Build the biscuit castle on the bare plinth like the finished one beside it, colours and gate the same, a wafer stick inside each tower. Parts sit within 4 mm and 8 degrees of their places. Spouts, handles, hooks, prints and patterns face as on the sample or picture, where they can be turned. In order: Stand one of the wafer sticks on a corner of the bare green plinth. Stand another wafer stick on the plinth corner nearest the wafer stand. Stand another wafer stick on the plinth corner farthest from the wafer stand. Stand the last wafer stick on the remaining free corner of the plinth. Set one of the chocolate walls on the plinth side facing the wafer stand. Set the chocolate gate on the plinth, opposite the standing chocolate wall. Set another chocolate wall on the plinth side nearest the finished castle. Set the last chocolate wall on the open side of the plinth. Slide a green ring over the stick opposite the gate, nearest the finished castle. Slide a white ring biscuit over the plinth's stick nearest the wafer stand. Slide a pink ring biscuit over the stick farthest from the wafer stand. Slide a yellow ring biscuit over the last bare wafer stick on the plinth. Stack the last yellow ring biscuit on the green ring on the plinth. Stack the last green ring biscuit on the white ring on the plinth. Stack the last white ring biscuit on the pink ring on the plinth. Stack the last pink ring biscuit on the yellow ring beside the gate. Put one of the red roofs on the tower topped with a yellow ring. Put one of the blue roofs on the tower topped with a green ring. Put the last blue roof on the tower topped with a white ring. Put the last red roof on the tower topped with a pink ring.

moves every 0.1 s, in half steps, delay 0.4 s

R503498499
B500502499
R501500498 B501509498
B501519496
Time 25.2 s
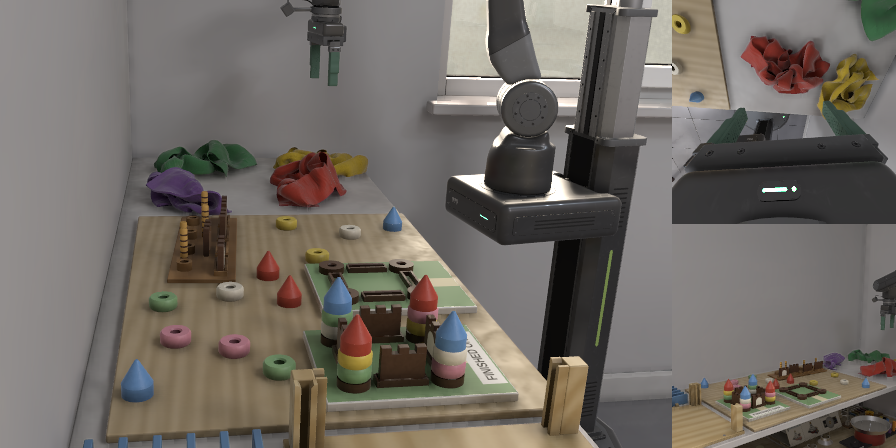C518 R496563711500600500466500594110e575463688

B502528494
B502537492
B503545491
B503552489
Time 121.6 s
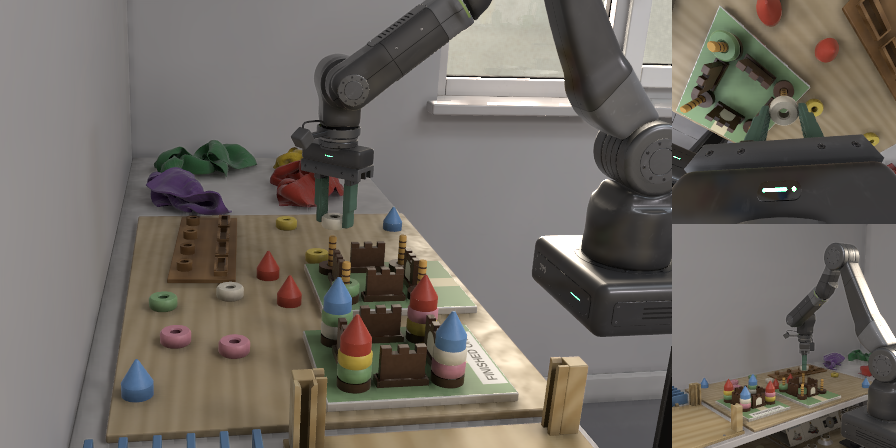C518 R504602570500600500418500557040e569477565

hold
hold
R502500501
R501500503
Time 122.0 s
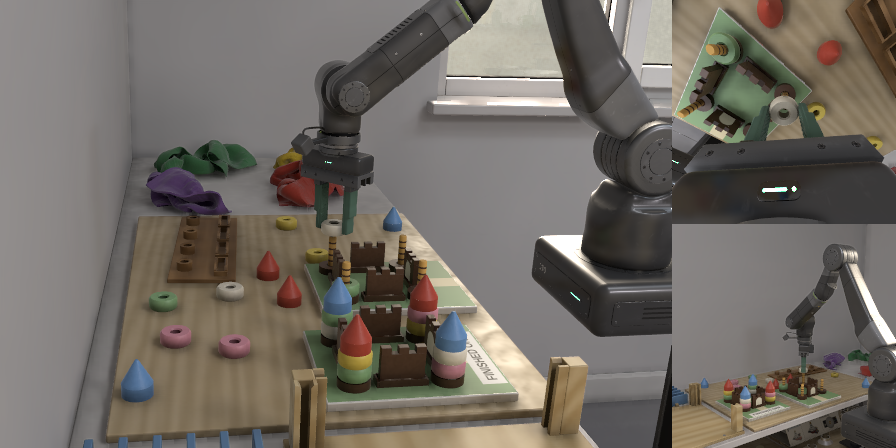C518 R504603569500600500418500557040e568478565

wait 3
R502508501
R502518501
R502528501
R502534501
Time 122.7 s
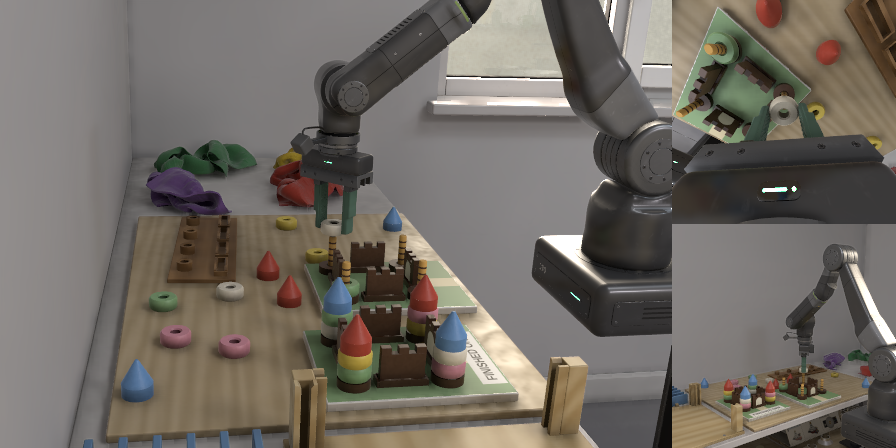C518 R504603570500600500418500557040e568478565

R502544501
R502546501
R502538501
R502524501500500500511
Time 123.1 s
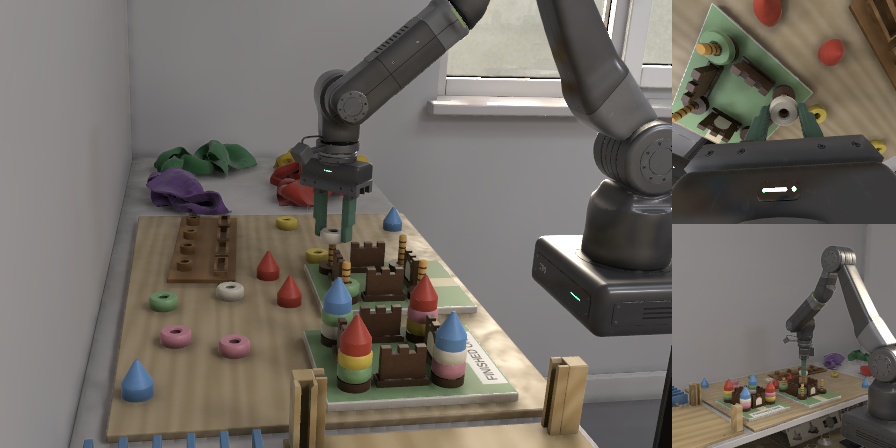C518 R504608570500600500418500557040e566479565

R503510499
hold
hold
R502500501
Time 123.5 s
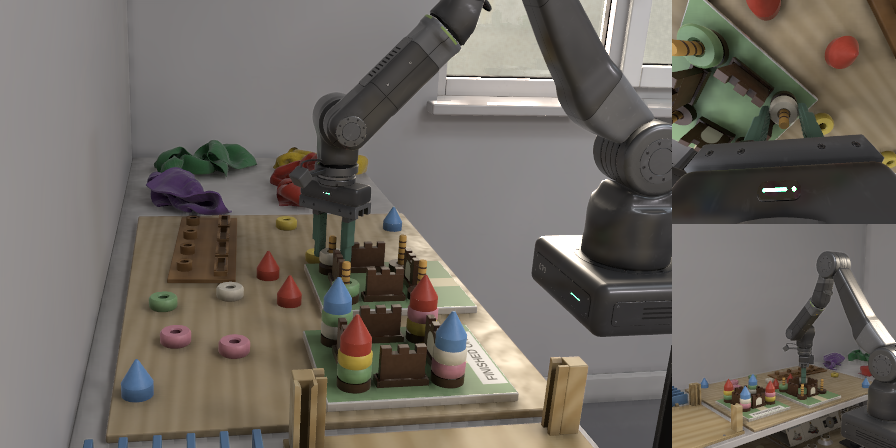C518 R504617570500600500418500557040e560484564

hold
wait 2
R500480500
R500458500500500500510
R499430497
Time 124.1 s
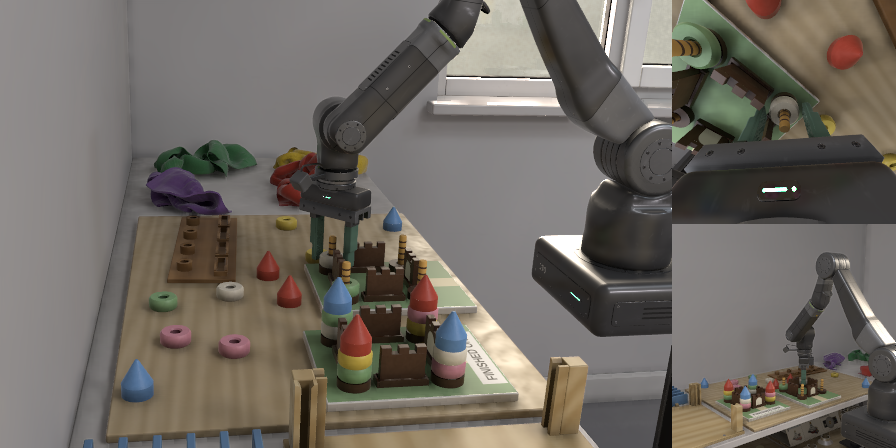C518 R504618570500600500418500557051e559485564

R498412490
R491408472
R481418450
R468446426
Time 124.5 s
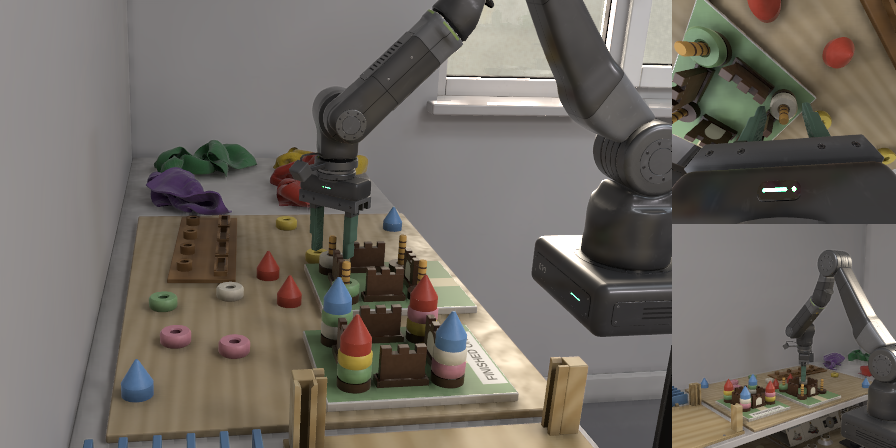C518 R504612570500600500418500557051e561483564

R461476412
R459506407
R458520404
R458528404
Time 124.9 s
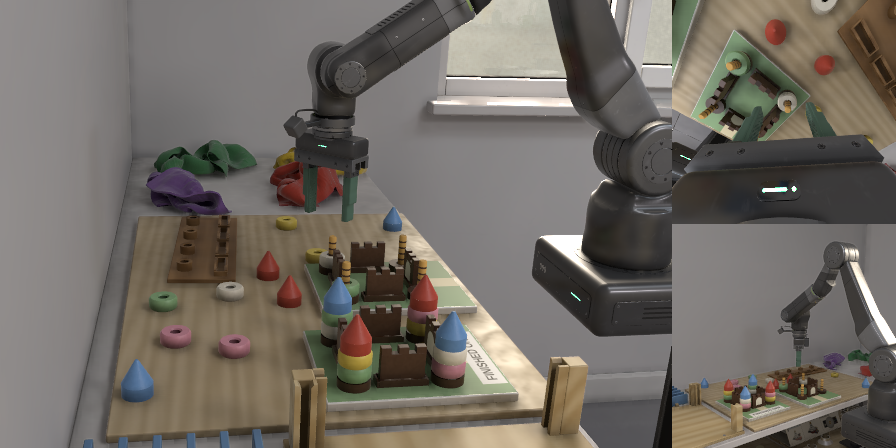C518 R500594562500600500418500557061e571476563

R461530407
R460530409
R459530407
R459532407
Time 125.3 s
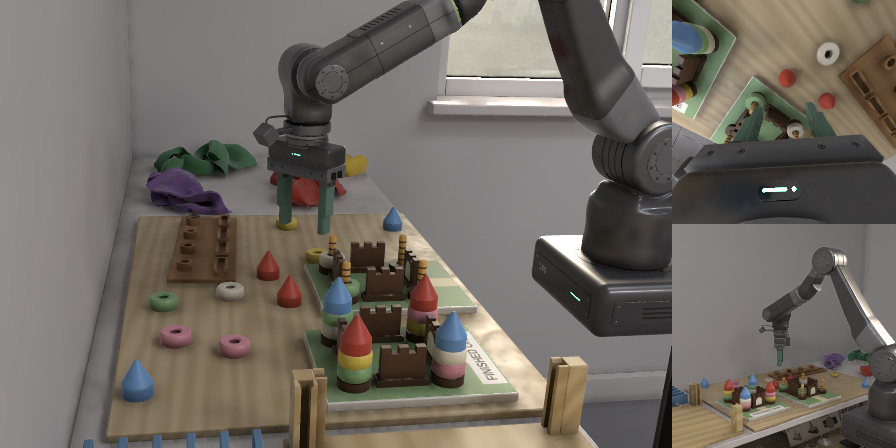C518 R491596542500600500418500557061e566481554

R460534409
R464534415
R467536423
R471536438
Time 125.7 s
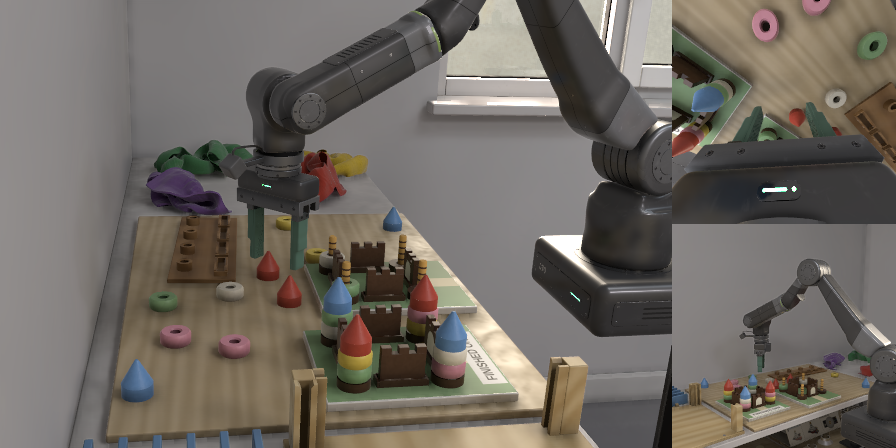C518 R482603522500600500418500557061e558492543

R480534453
R488528473
R495524487
R499514497
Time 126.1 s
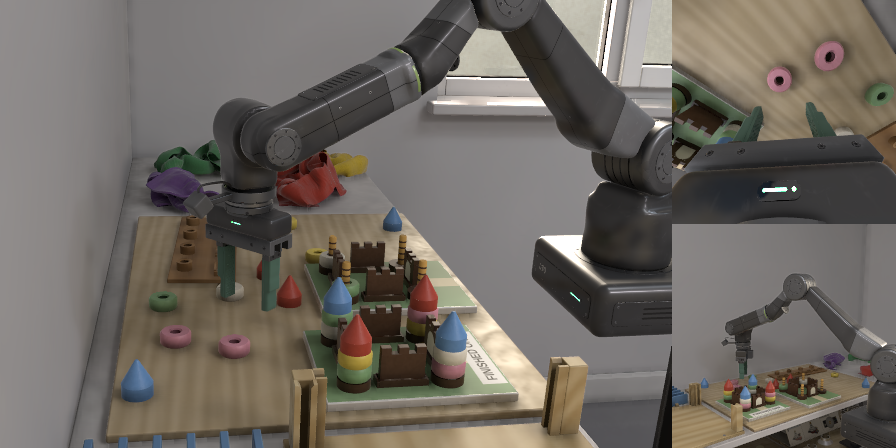C518 R474610504501600501418500557061e551505532

hold
hold
hold
hold
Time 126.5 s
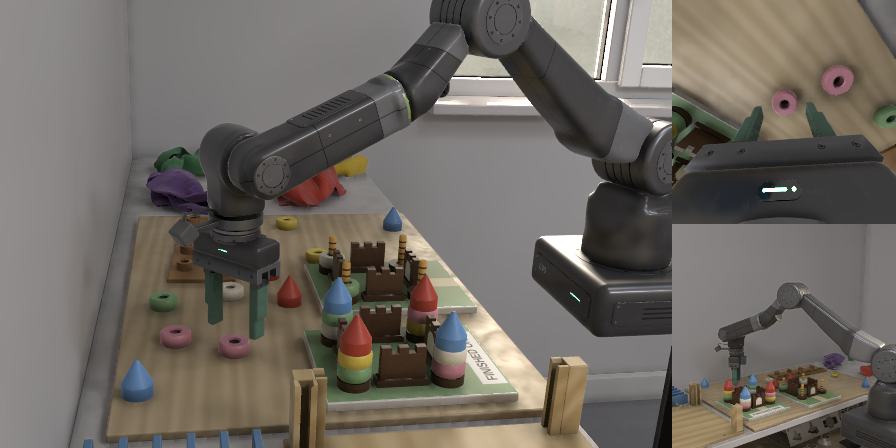C518 R472617499500600500418500557061e548513527

hold
R501496503
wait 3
R503514503
R503530503
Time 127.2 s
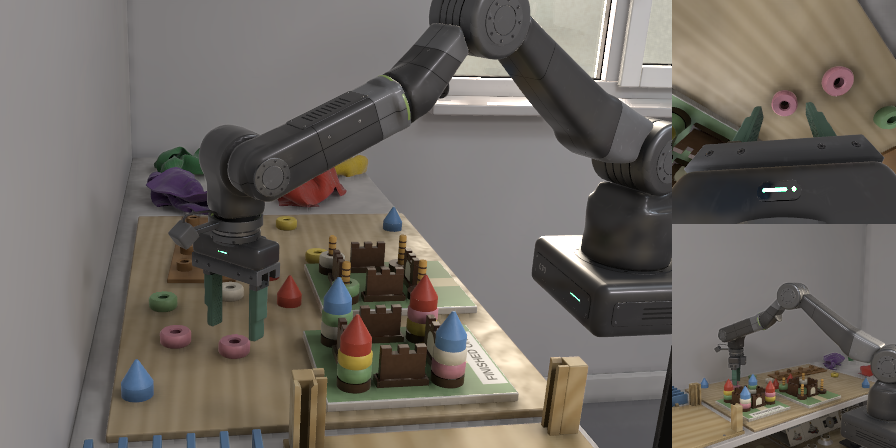C518 R472617499500600500418500557061e548513527

R503534503
R501526503
R501512503
hold
hold
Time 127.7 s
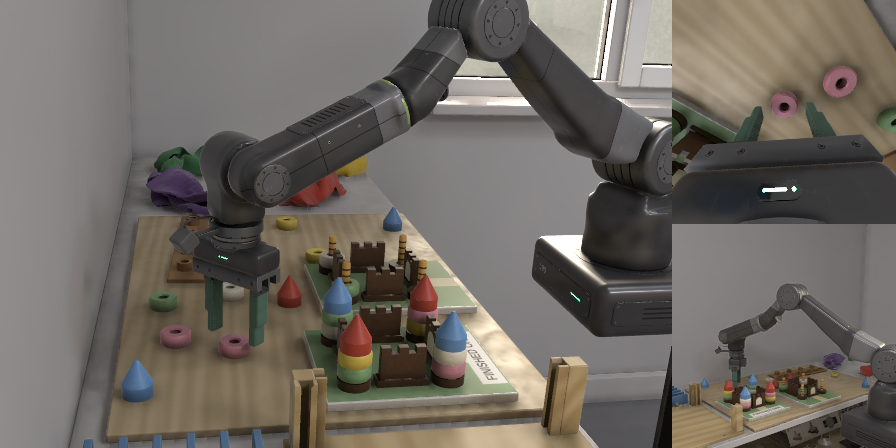C518 R472619499500600500418500557061e547515527

R502498501500500500477
hold
hold
hold
hold
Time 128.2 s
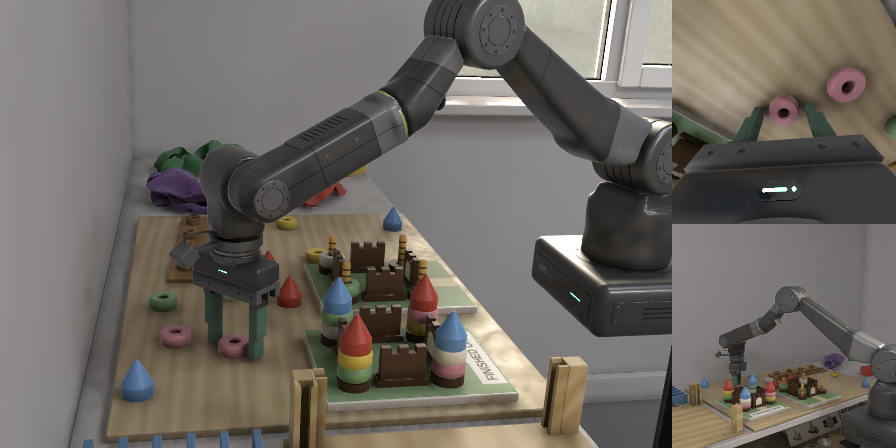C518 R472624499500600500418500557061e546517526

hold
hold
hold
R503478503
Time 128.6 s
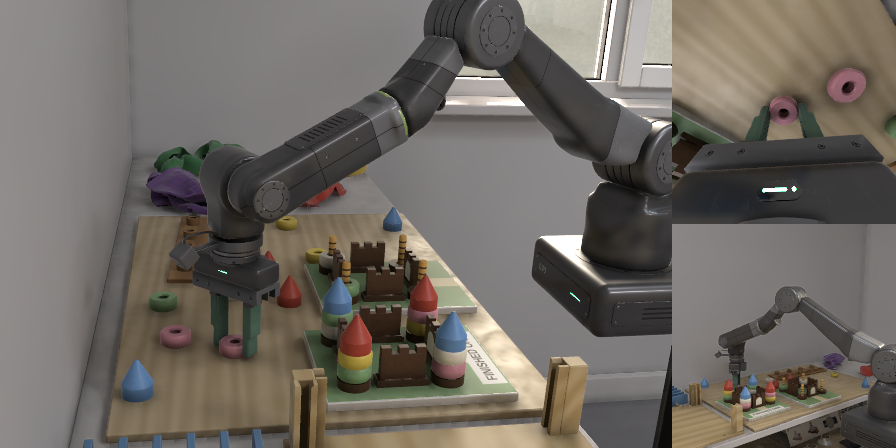C518 R472624499500600500418500557040e546517526

R506456505
R521430516
R540420529
R560424543
R576442555
R588460562
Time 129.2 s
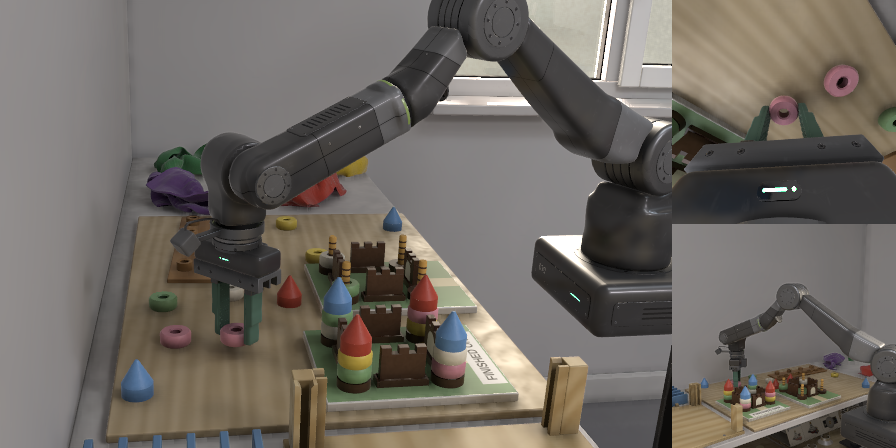C518 R472618500500600500418500557040e548514527

R592474564
R594484565
R593486567
R595488567
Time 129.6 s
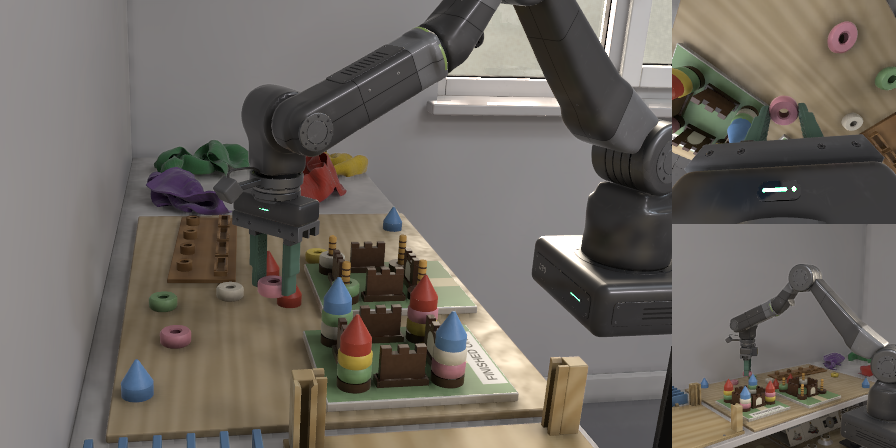C518 R486604509500600500418500557040e558497534

R595488567
R595490566
R594490565
R586494561
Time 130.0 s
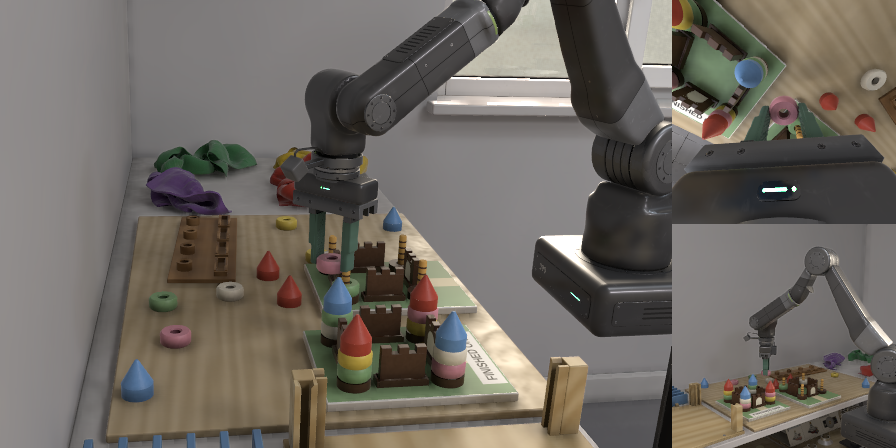C518 R505600523500600500418500557040e571482542

R578500555
R565508545
R550512534
R530518520
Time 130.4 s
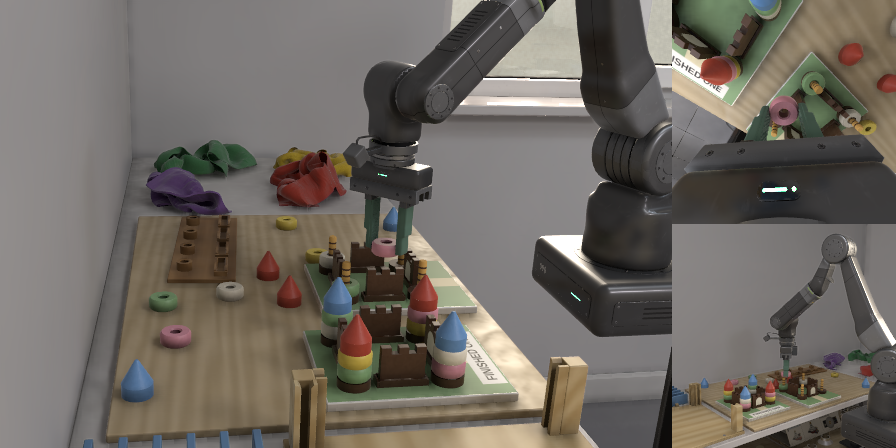C518 R525599536500600500418500557040e584472551

R515522511
R506514505
R504504502
hold
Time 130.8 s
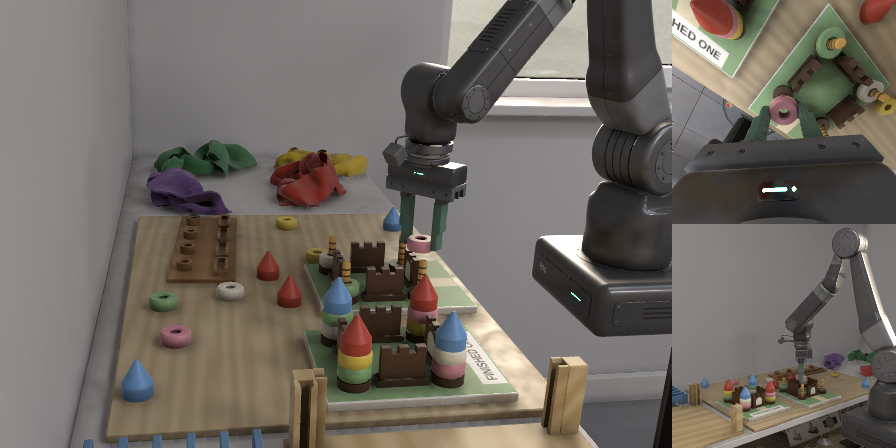C518 R538601545500600500418500557040e591467556

hold
hold
hold
R500500500
hold
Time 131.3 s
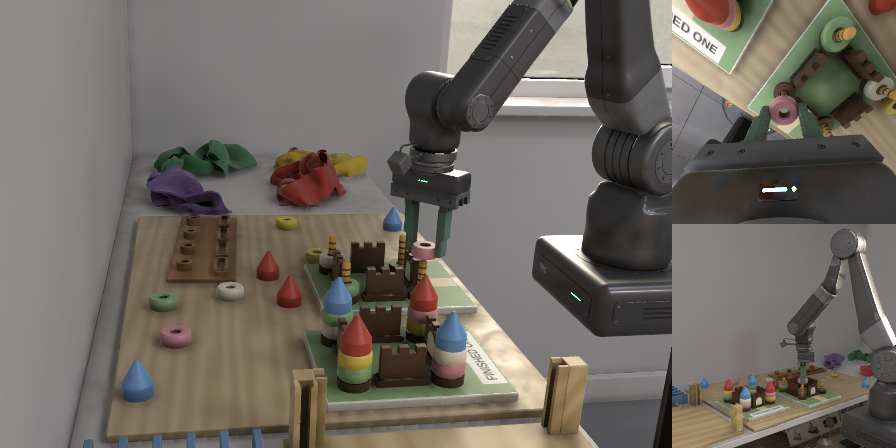C518 R539603546500600500418500557040e590468555

R500500500
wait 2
R502508501
R502518501
R500528500
R500536500
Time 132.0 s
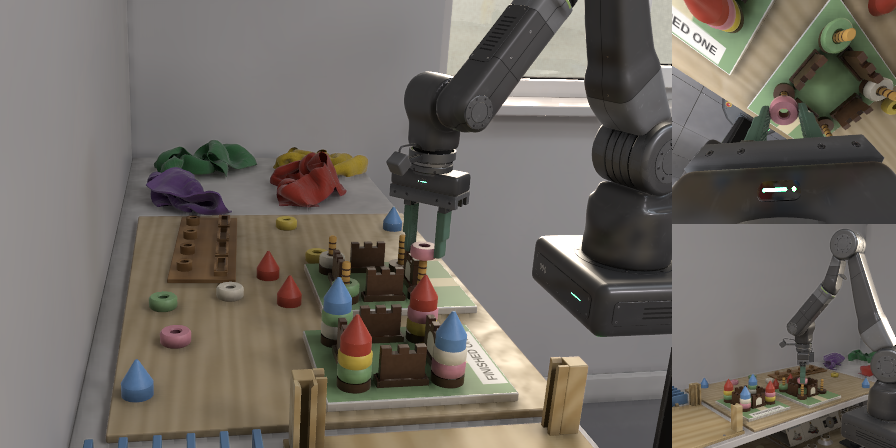C518 R539603546500600500418500557040e590468555

R502544501
R502548501
R502538501
R502524501499500502512
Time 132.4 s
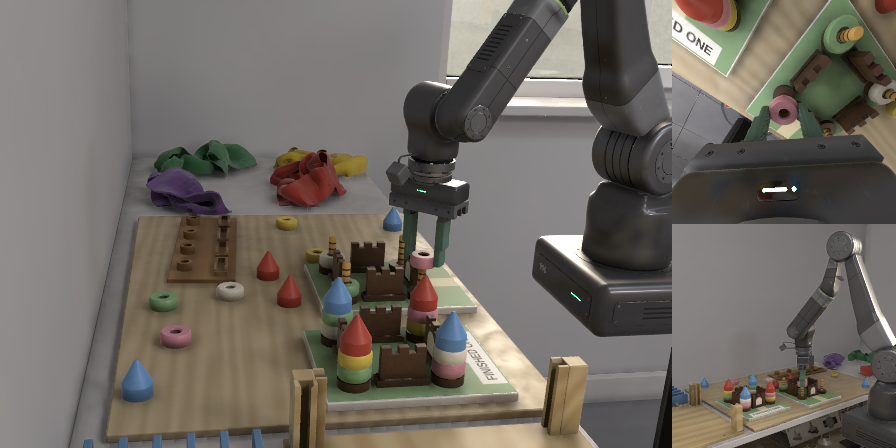C518 R539607546500600500418500557040e587470554

R501510503
R501502503500500500500
R502500501
hold
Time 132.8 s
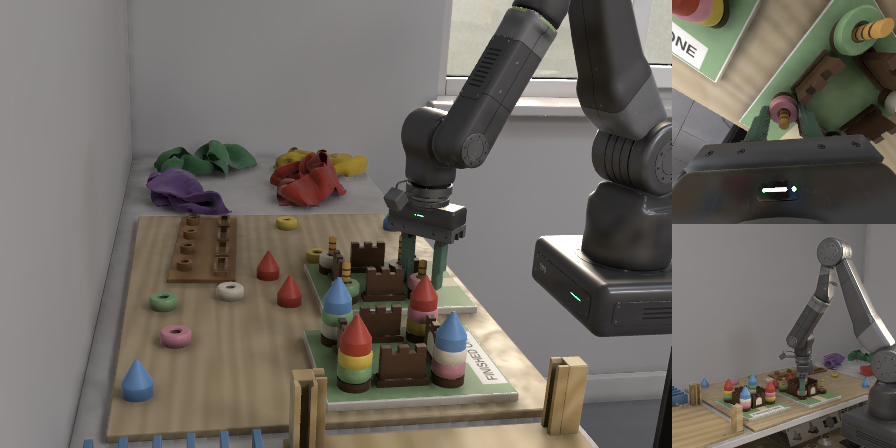C518 R538617545500600500418500557040e579474549

hold
hold
hold
R502482501
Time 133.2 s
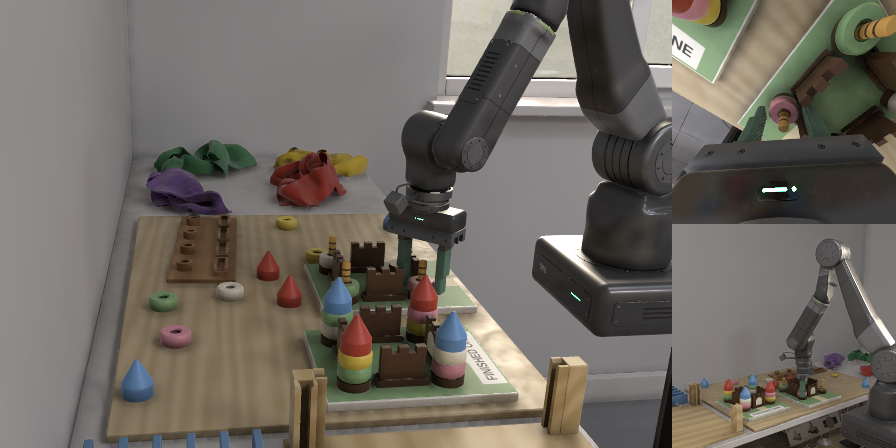C518 R538618545500600500418500557052e578475549

R501460503500500500510
R498432508
R493416516
R477420540
R460436563
R448464580
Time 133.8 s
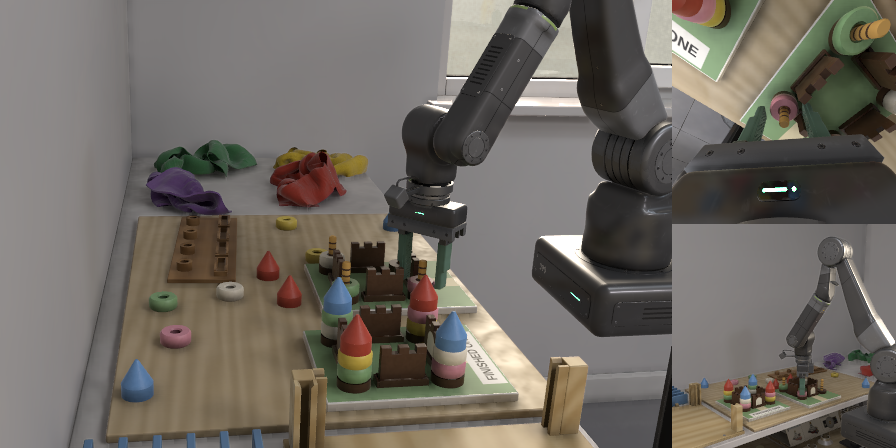C518 R538614545500600500418500557052e581473550

R445488587
R443506591
R443512591
R443516591
